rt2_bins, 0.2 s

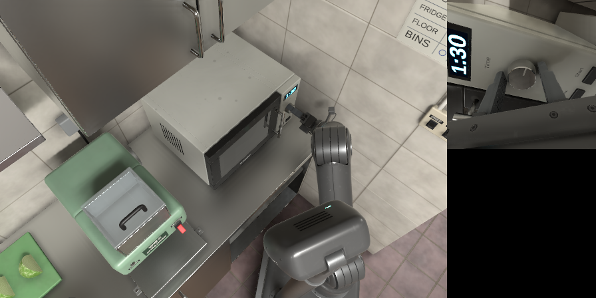R 623 242 1008, 51 86 0, 44 -26 -86, 49. Camera -232 276 2139, 47 15 -87, 24 -97 -4

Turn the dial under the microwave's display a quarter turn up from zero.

0 127 126 128 128 128 128 94
